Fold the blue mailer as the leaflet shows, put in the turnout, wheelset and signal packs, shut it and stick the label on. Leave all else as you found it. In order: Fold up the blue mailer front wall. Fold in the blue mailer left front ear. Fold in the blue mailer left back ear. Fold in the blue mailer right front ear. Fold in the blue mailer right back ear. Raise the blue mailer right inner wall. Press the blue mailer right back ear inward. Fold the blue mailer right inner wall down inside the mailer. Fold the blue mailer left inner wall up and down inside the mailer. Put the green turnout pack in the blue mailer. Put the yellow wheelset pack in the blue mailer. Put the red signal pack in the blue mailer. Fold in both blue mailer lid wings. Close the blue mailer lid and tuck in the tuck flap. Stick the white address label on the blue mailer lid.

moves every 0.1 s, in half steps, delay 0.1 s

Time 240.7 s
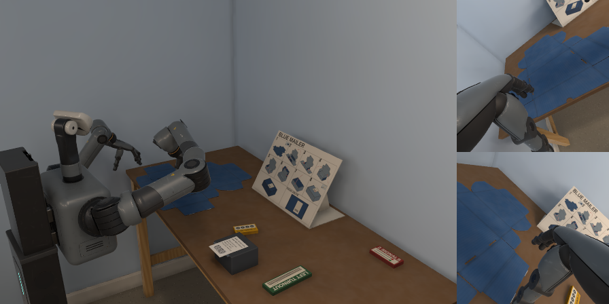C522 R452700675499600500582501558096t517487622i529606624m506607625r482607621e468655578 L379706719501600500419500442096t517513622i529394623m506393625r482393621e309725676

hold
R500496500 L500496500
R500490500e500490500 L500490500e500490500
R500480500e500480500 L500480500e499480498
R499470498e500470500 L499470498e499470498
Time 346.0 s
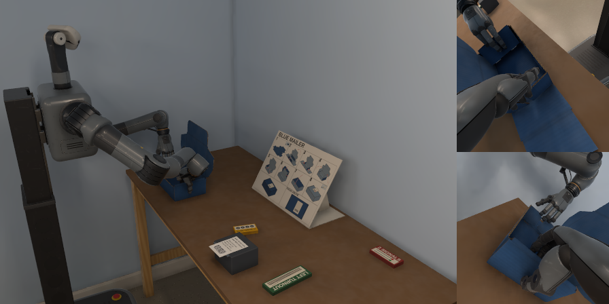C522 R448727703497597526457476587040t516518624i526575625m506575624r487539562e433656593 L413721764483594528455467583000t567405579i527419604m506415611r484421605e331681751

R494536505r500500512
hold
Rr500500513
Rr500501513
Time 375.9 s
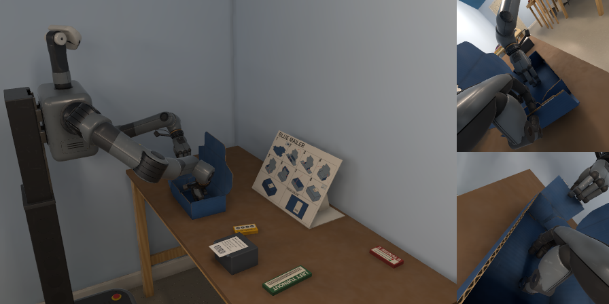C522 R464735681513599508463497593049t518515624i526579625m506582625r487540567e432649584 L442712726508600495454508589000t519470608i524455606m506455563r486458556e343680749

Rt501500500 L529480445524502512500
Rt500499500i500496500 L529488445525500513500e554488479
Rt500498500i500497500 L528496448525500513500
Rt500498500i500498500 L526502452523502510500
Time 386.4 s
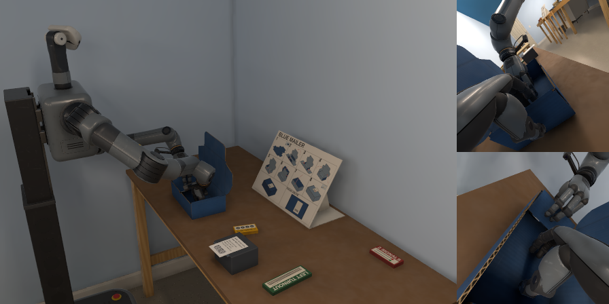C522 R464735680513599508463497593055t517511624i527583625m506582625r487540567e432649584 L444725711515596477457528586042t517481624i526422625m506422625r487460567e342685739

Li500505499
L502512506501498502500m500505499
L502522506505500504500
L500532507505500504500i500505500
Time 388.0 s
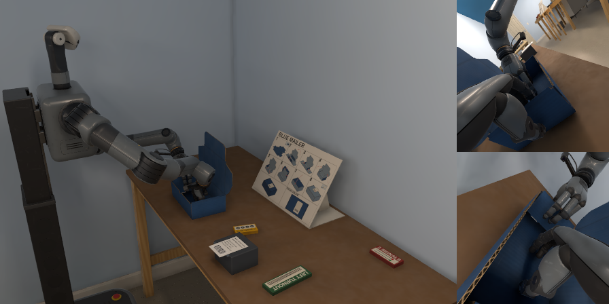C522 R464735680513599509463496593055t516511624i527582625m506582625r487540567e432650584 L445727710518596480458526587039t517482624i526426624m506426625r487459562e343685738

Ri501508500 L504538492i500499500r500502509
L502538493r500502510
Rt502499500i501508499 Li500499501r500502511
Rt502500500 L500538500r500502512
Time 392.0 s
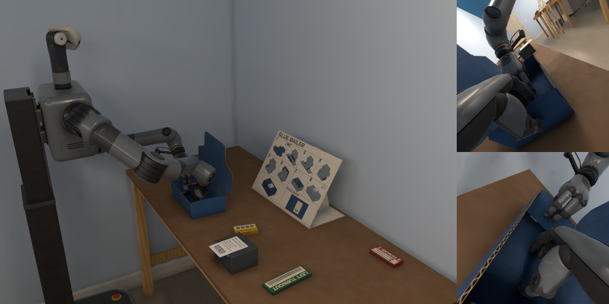C522 R464735680512599508464497593056t517510623i527583624m506582625r487540567e432650584 L445726711513598483456521587026t517472623i526430624m506430625r487459564e343685739

hold
Ri500503501
Rt500502500 Lt500497500
hold
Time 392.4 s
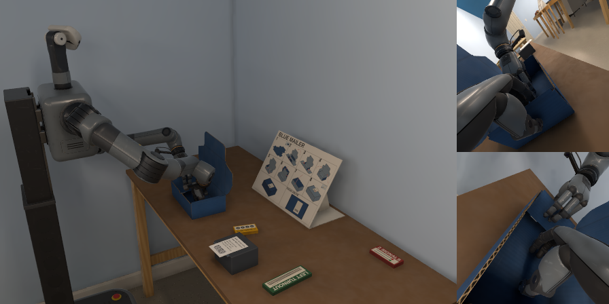C522 R464735680513599508464497593055t517511624i527583624m506582625r487540567e432649584 L445726711513598483456521587025t517472623i526430624m506430625r487459564e343685739

Rt500503500
hold
hold
Rt500503499
hold
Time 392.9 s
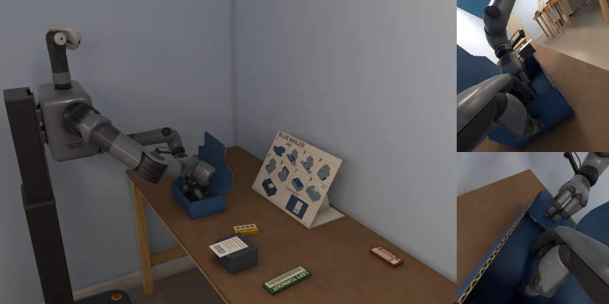C522 R464735680512599508464497593055t517511624i527583625m506582625r487540567e432649584 L445726711513598483456521587025t517471623i526430624m506430625r487459564e343685739

hold
Rt500503500 Lt500496499i500503499m500506498
Ri500503500
Li500503500
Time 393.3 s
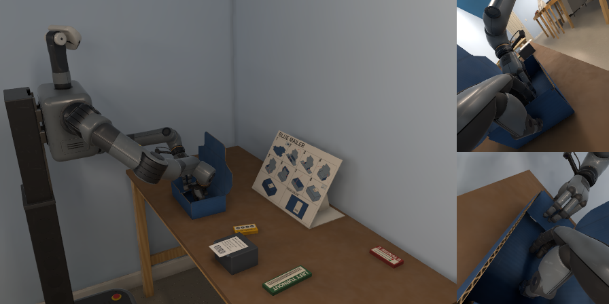C522 R464735680512599509463496593055t517511623i527583625m506582625r487540567e432650584 L445726711513598483456521587024t517471623i526430624m506430625r487459564e343685739

hold
Lt500497499i500502500m500504499
Lt500499500i500500499m500501500
L502504506498500501500t500501500i500499499m500499500
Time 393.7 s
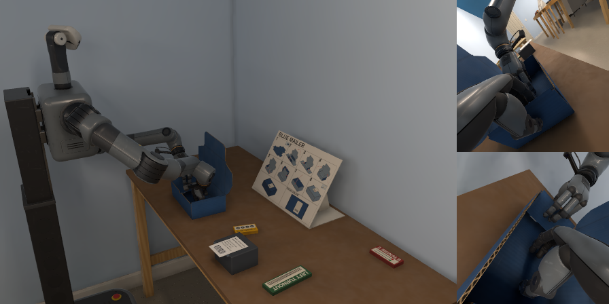C522 R464735680512599508464497593055t517511623i527583625m506582625r487540567e432650584 L445726711513598483456521587024t517471623i526431624m506431625r487459564e343685739

L502502506t500502500i500498500m500498500
L502502506498500501500t500503500i500498500m500498500
L502502506t500503500i500498500m500498500
Rt501503501 Lt500508500i501494500m500495499
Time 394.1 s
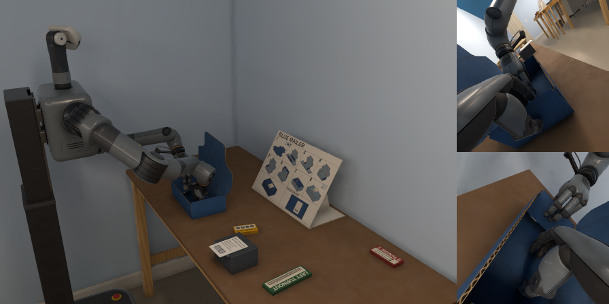C522 R464735680512599508464497593055t517511623i527583625m506582625r487540567e432650584 L444726711513597482456522587029t517473623i526427624m506427625r487460564e343684739

L502500503497500500500t500508500i501493500m500495499r500500501
L502500503t500507500i501493500m500496499r500500502
Li500495501m500498500
Rt501504500 Lt500502500i500499500
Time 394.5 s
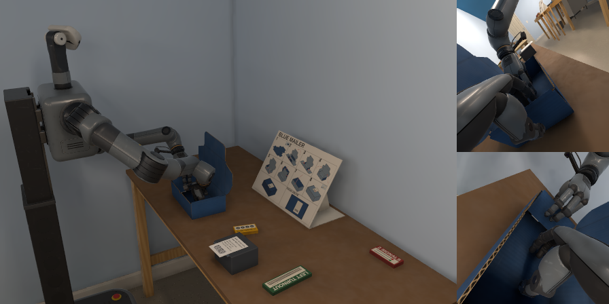C522 R464735680512599508463497593055t517511624i527582625m506582625r487540567e432649584 L444725712514597481456523587044t517481623i527420624m506421624r487460565e343685739

Li500502500r500500501
Li500505500
L504506502m500501500
L504516502497500500500i500504500
L504526505m500502501
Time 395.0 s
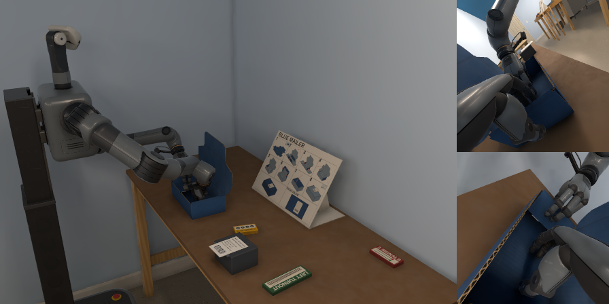C522 R464735680512599508463497593055t517511624i527583625m506582625r487540567e432649584 L444726711514597481456523587045t517482623i526421625m506421624r487460567e343685739

L501534504i500503500
Ri500502501 L501540504
R498530497 L499540506m500502500
Li500502500r500500504
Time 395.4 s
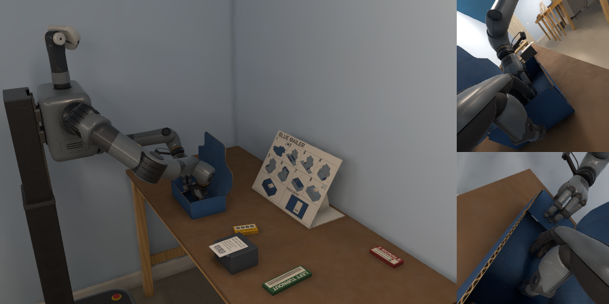C522 R464735680513599508464497593055t517512624i527583625m506582625r487540567e432650584 L445727711517597480457525587043t517482623i526423625m506422625r487459563e343685739

Rt501502499
Lr500501505
Lr500501506
Rt501502500i500502500 Lr500502507
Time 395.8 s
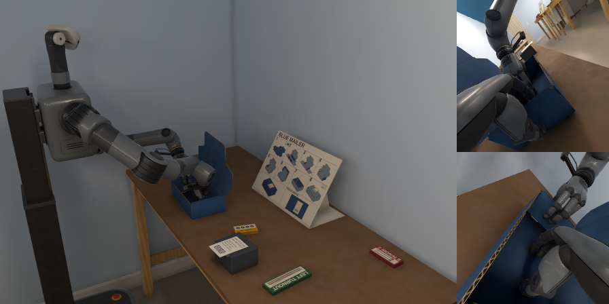C522 R464735680513599509464496593054t517512623i527583625m506582625r487540567e432650584 L445727711517597481458525587042t517482623i526424625m506423625r487458562e342685739

L498538507m500500499r500502508
L498538504
Ri500501500 L500538500r500501509
R498532497t501502501 L504538495r500501509
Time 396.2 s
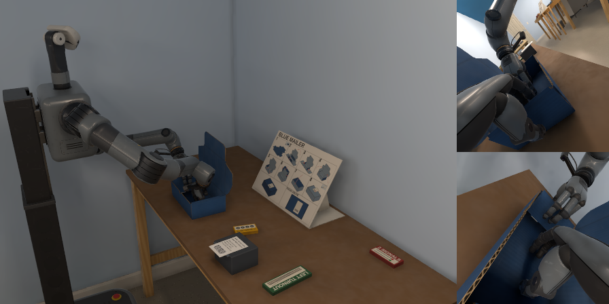C522 R464735680513599509464496593055t517511623i527583625m506582625r487540567e432650584 L445727711518597481457525587042t517482623i526424625m506423624r487459562e342685738

Rt501502501 L506538491r500501510
L504538492r500501510
Lr500501511
Lr500501512
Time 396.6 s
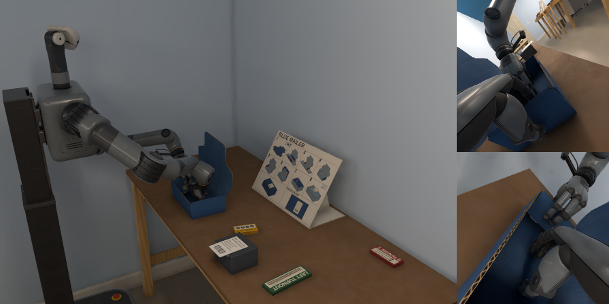C522 R464735680513599508464497593055t517510624i527581624m506582625r487540567e432650584 L446727710518597481457525587042t517482623i526425625m506423624r487460562e343685738

R500532493i500504500 Li500499500r500501513
Ri500504501
Lt500499500i500501500m500501500r500499509
L502532499t500496500i500501500m500504500r500498504
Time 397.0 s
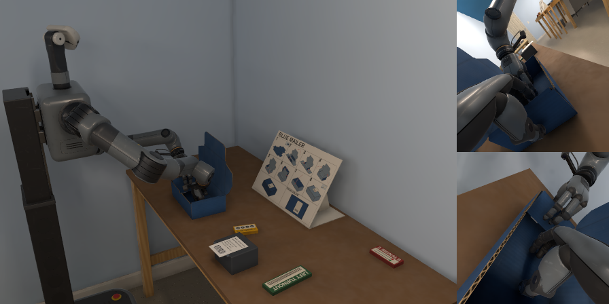C522 R464735680513599508464497593055t517511624i527582624m506582625r487540567e432650584 L446727709518596481457525587042t517482623i526424625m506423624r487462564e343685738

L500522503499502511500i500501500r500498503
L499518506501502512500t500496500i500499500m500504500
R499532496i500504500 L500516507t500497500i500499500m500499500
L499512508t500497500
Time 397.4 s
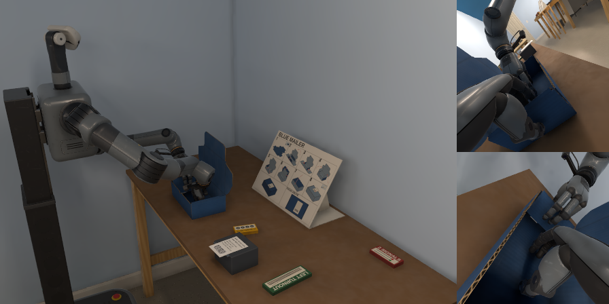C522 R464735680513599508464497593054t517512624i527582625m506582625r487540567e432650584 L445727710516597482457523587038t517479623i526424625m506425624r487460563e343685738

R498530494 L499512508499500506500t500497500
R498530497 L500512507499500506500t500497500
Rt501501500 Lt500497500
Lt500497500m500501500
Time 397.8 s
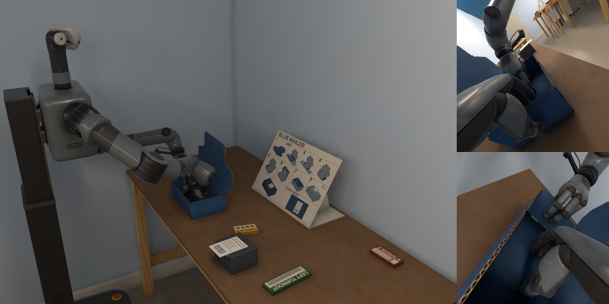C522 R464735680513599508464497593054t517512624i527583624m506582625r487540567e432650584 L445726711514597483456522587036t517476623i526423625m506423624r487460564e343685739

L502512503m500501500
L502510503t500498500m500501500
Lt500498500m500501500
R498530494i500504501
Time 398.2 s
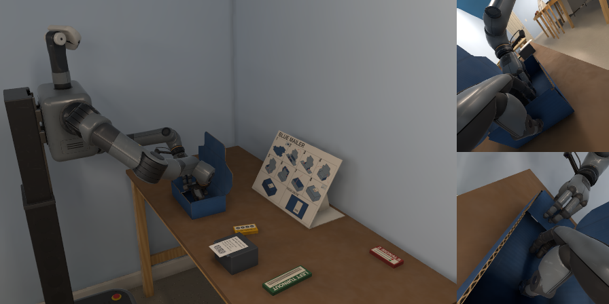C522 R464735680513599508464497593055t517511624i527582624m506582625r487540567e432650584 L445726711514597483456522587033t517472623i526422625m506423625r487460565e343685739

Lt500498500m500501500
hold
L504510502t500498499i500503499m500503499
Lt500496499i500504500m500504499r500500501
Lr500499500
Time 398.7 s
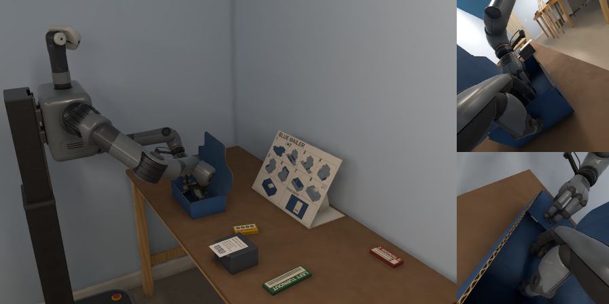C522 R464735680512599508463497593055t517511624i527582625m506582625r487540567e432650584 L445726711514598483456522587032t517471623i526423625m506423625r487460565e343684739

L502508503r500500499
Lt501496499
Lm500503499
Rt501501500
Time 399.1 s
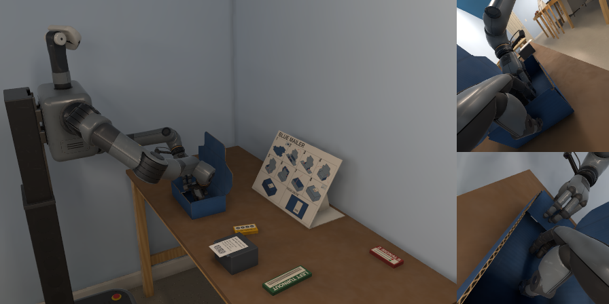C522 R464735680512599508463497593055t517511624i527582625m506582625r487540567e432650584 L445726711514598483456522587030t517471623i526424625m506424624r487459564e343684739

R498528494
Ri500505500 L502508503498500501500
L501510504496500501500
L500510507m500502500
L500510507496500501500
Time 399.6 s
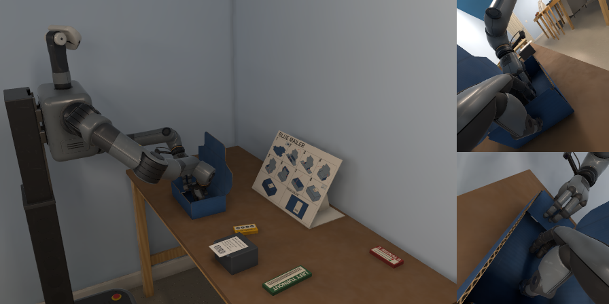C522 R464735680512599508463497593054t517512623i527583625m506582625r487540567e432650584 L445726711514597481457523587029t517470623i526424625m506425624r487459564e343684739

R498528497 Li500503499
Rt501500500
hold
Rt501500500
Ri500503501
Li500502500
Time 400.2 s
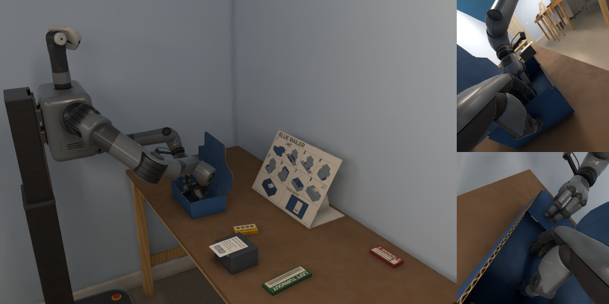C522 R464735680512599508463497593055t517512623i527583625m506582625r487540567e432650584 L444726711515597480457524587029t517470623i526425624m506424624r487459564e343685739

Rt501499501
hold
hold
Li499508501m500509501
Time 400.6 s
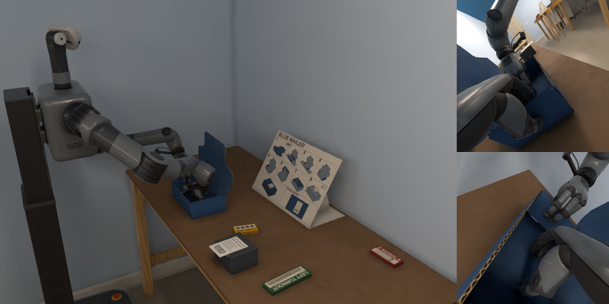C522 R464735680512599508463497593054t517511624i527582625m506582625r487540567e432650584 L444726711515597480457524587029t517470623i526424625m506424624r487459564e343684739

Li499507501m500508502
hold
Rt501499500i500505500 Li500503500m500504500
hold
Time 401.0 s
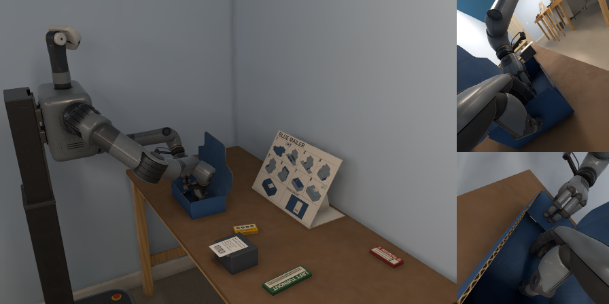C522 R464735680512599508463497593054t517511624i527582625m506582625r487540567e432650584 L444726711515597480457524587025t517470623i526428626m506428627r487459564e343685739

hold
Li500503500
Rt501499500
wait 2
L500508507492498499500t500499500i500501500m500501500
Ri500505500 L499504508486498495500t500499500i500499500m500500501
L499502508484500495500t500501500m500499500
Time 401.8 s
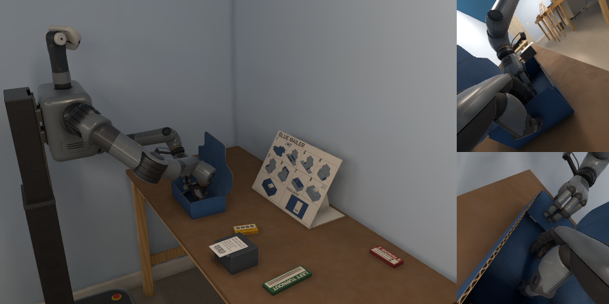C522 R464735680512599508463497593055t517511624i527582625m506582625r487540567e432650584 L444726711515596478457526586025t517470623i526428626m506428627r487459564e342685739

L499502506485500494500t500502500i500499500m500499499
L502510503489500496500t500504500i500499500m500499499
L504518502493500498500t500504500i500498499m500498499r500499500
L504526499t500505500i500497498m500498498r500500501
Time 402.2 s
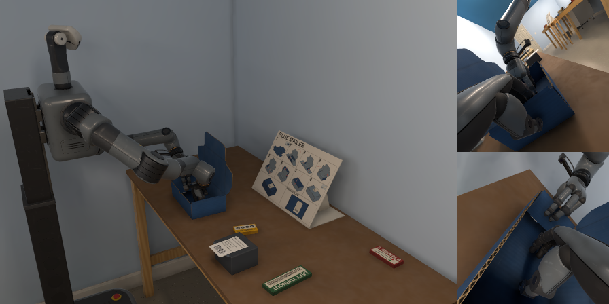C522 R464735680512599508463497593055t517511624i527582624m506582625r487540567e432650584 L444726712520593469458537583030t517471623i526426627m506425627r487460564e341685738

L505532496t500505501i500499498m500501498r500500503
L506532495t500504501i500501499m500503498r500500503
R499530496i501506500 L505532496t500503501i500503499m500504498r500500504
R499532496 L505532496i500504499m500505498r500500505
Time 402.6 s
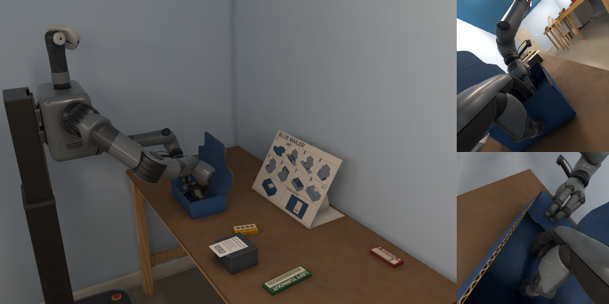C522 R464735680513599508463497593055t517511624i527582624m506582625r487540567e432650584 L445727711523592468459539583037t517477623i526423625m506424625r487459562e341685738

Lt500501500i500504499
Li500504500m500504499r500501506
Lr500501507
hold
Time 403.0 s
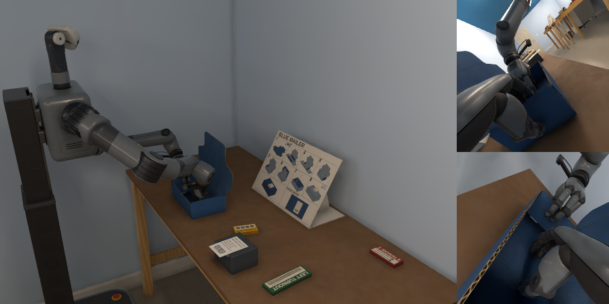C522 R464735680513599508464497593055t517511623i527582624m506582625r487540567e432650584 L445727711524592469459539583035t517479624i526427624m506427624r487458562e341686737

Li500502500r500500508
Ri501506501 Lr500500509
Lr500500509
Li500501500m500501500r500500509
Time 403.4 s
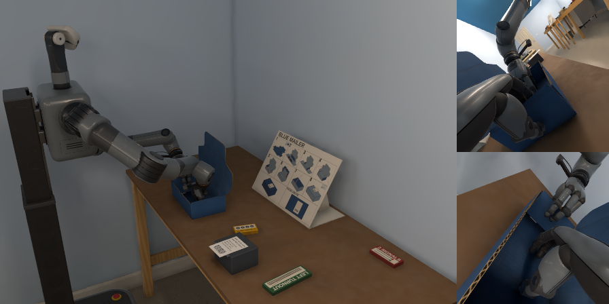C522 R464735680513599508464497593055t517511623i527582624m506582625r487540567e432650584 L445727711524592469459539583034t517479624i526428624m506428624r487460564e340686737

Rt501500500i501507501 Lr500500509
Lm500501501
Li500499500m500499501r500500507
hold
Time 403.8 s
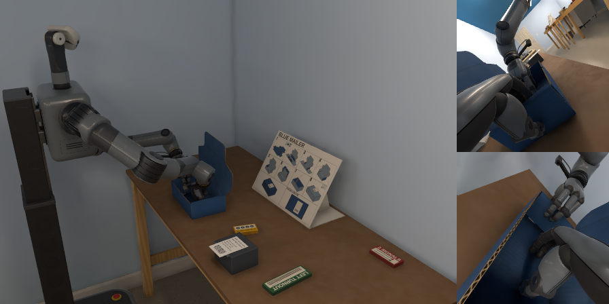C522 R464735680513599509463496593055t517511623i527582625m506582625r487540567e432650584 L444727711524592469459539583033t517479624i526429624m506429624r487460569e340686737

Lr500500505
Ri501508500 Lm500499500
Lr500500504
Rt501500500
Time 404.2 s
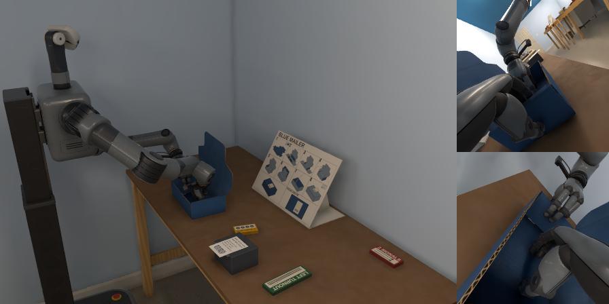C522 R464735680513599509463496593055t517511623i527582625m506582625r487540567e432650584 L444727711524592469459539583034t517479624i526428624m506428625r487461569e340686737

Lr500500504
Lr500500503
L505532494
L508536491
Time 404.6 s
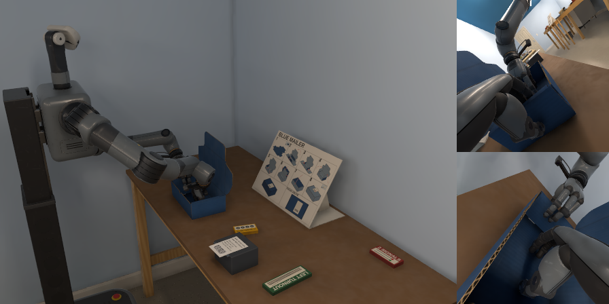C522 R464735680513599509464496593055t517511623i527583625m506582625r487540567e432650584 L445727710524592469459539583035t517479624i526428624m506427625r487461568e340686737

Rt501499501 L510536487r500500503
L509536486
L507536487r500499506
hold
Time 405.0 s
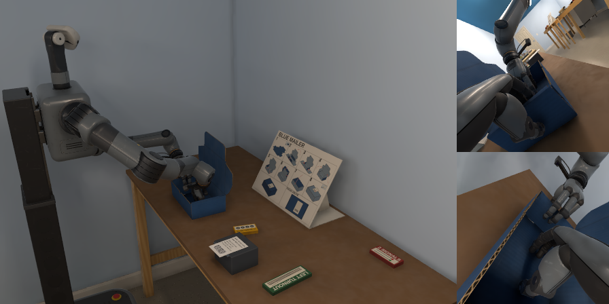C522 R464735680513599509464497593055t517511624i527582625m506582625r487540567e432650584 L445728709524592469459539583035t517479624i526428624m506427625r487461563e341686737

hold
L505530496504502515500i500502500m500503500r500499507
L503526500511502517500i500504500m500505500r500499505
L504520502513502517500m500505500r500499504
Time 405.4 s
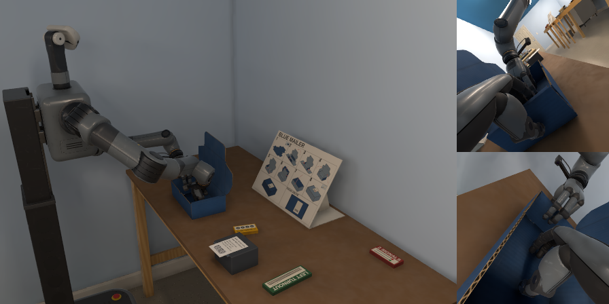C522 R464735680513599508464497593055t517511624i527582625m506582625r487540567e432650584 L445728709523593471458537583035t517480624i526428624m506428625r487461563e341686737

L502516503513502517500i500504500m500505500
Ri501508500 L502514503510502513500i500504500m500505500
Rt501499500 L504512502506502511500i500504500m500505500
R498532494 L505510504i500504500m500505500
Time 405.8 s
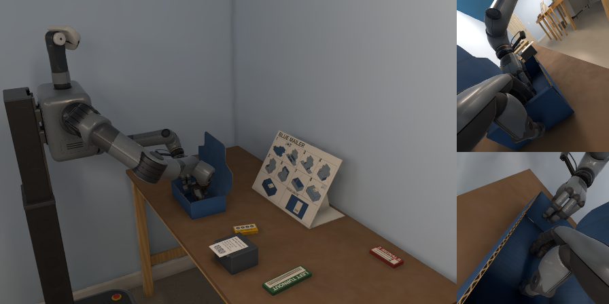C522 R464735680513599508464497593054t517512624i527583625m506582625r487540567e432650584 L445728710517597480457525586029t517479624i525433624m506434625r487460564e342685738

R498530494 L504508505503500508500i500504500m500500499
R498530497 Li500504500m500499499
Li500504500
Rt500498500 Lt500494499i500501499m500503499
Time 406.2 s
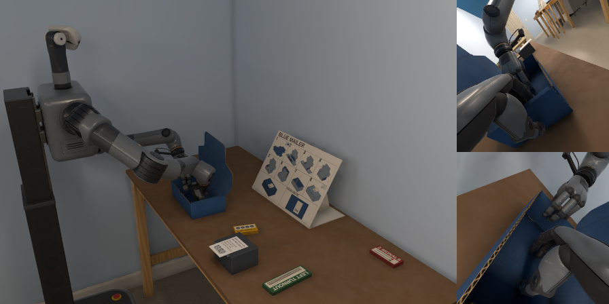C522 R464735680513599508464497593054t517512624i527583625m506582625r487540567e432650584 L444727711514598483456522587026t517479624i525437625m506436624r487460565e343685739

L504508502t501481496i499507498m500509498r500499499
Lt503468490i499513495m500515494r500499498
Lt504465485i499518493m500518492r500500497
Rt500498500 L504506502r500500497
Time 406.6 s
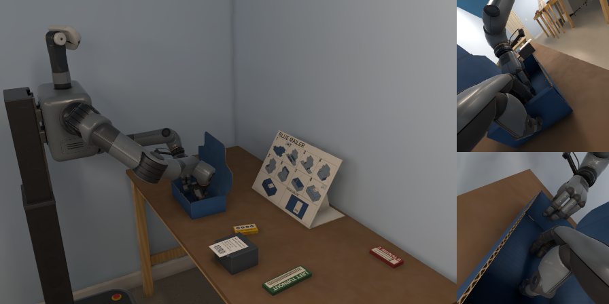C522 R464735680513599508464497593055t517511624i527583625m506582625r487540567e432650584 L444727711513598483456522587010t517468622i525441624m506441623r487459563e343685739

R498530494 Lt505467485i499516494m500516493r500500497
Lt505467484r500499498
Lt505466484i499514495m500514494r500499498
L504506502498500501500i499514494m500515493r500499497
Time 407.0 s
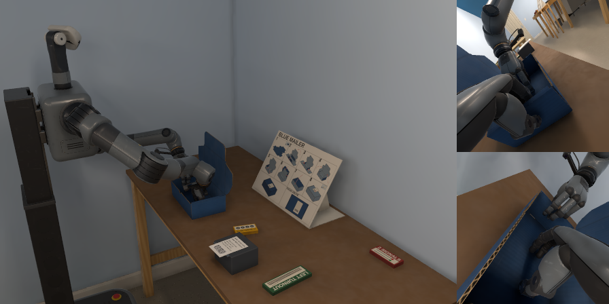C522 R464735680512599508463497593055t517511623i527583624m506582625r487540567e432650584 L444727711513598483456521587004t517466622i524446623m506445622r487458561e343684739

Li499515493m500515492
L506506501
hold
Rt500497500 Lt505470486i499514494r500500499
L504514499t504476490i499511496m500512495
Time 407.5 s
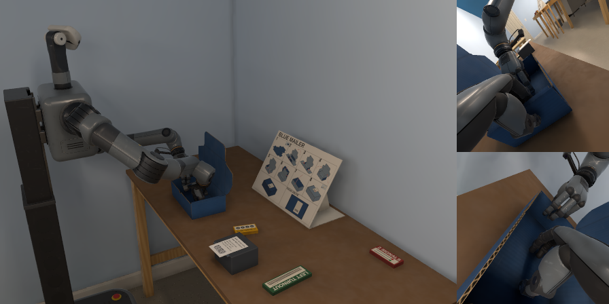C522 R464735680512599508464497593055t517511623i527583624m506582625r487540567e432650584 L444727711513598483456521587003t517465622i524446623m506445623r486457558e343684739

Ri501507501 L503522500t503480492i499509496m500510495r500500499
L502530499t502483493i499507497m500508496
L502536499t502485495i500506498m500507497
L500536500t502486496
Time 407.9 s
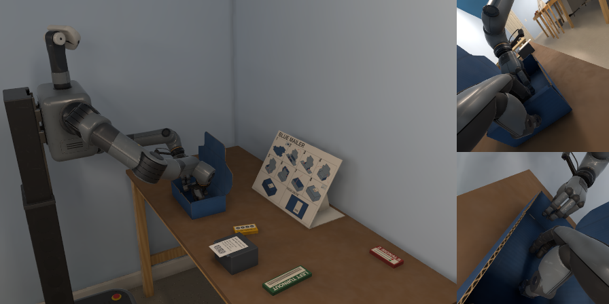C522 R464735680513599509464496593055t517511623i527582625m506582625r487540567e432650584 L444728711514598483456522587004t517466622i524445623m506445623r486457557e343684739

Lt502487496
Lt502488497i500505498m500506498
Ri501508500 Lt502489497
hold
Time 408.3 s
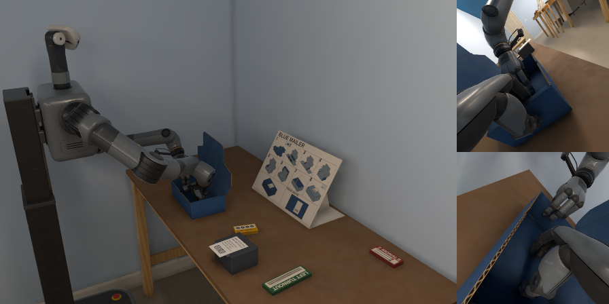C522 R464735680513599509464496593055t517510623i527582625m506582625r487540567e432650584 L444728711515597483457522587005t517466622i524445624m506444623r486457557e343684739

Rt501499501
Rt501496500i501511499m500503500 L502530499500500507500t501494499i500502499m500503499
Rt501495500 L504522499504500509500t500499500i500500501m500500499
Ri501512499 L504514499507500510500t500501500i500499500m500499500e510500493
